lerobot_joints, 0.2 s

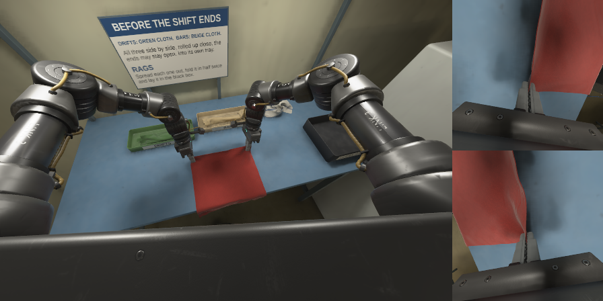R joints 88 8 -127 69 -56 27 55, 535 -131 38, -26 9 -96, 95 19 -24, 2. L joints 89 17 -125 89 -50 15 83, 482 139 36, -23 -15 -96, -95 -17 25, 2. Torso joints 837. Base. Head -3 57. Camera 121 -3 669, 54 -3 -84, -5 -100 0
{"right_j1.pos": 88.3, "right_j2.pos": 8.2, "right_j3.pos": -127.2, "right_j4.pos": 69.4, "right_j5.pos": -55.6, "right_j6.pos": 26.8, "right_j7.pos": 54.5, "right_grip.pos": 2, "left_j1.pos": 89.1, "left_j2.pos": 16.7, "left_j3.pos": -125.3, "left_j4.pos": 88.5, "left_j5.pos": -50.4, "left_j6.pos": 15.1, "left_j7.pos": 83.5, "left_grip.pos": 2, "t1.pos": 836.9, "forward.pos": 0.0, "left.pos": 0.0, "turn_left.pos": 0.0, "pan.pos": -2.9, "tilt.pos": 57.4}

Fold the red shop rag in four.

{"right_j1.pos": 87.2, "right_j2.pos": 7.0, "right_j3.pos": -128.0, "right_j4.pos": 66.1, "right_j5.pos": -55.2, "right_j6.pos": 27.9, "right_j7.pos": 53.2, "right_grip.pos": 5, "left_j1.pos": 88.4, "left_j2.pos": 16.3, "left_j3.pos": -125.7, "left_j4.pos": 86.5, "left_j5.pos": -50.0, "left_j6.pos": 15.4, "left_j7.pos": 82.2, "left_grip.pos": 3, "t1.pos": 837.1, "forward.pos": 0.0, "left.pos": 0.0, "turn_left.pos": 0.0, "pan.pos": -3.0, "tilt.pos": 57.4}
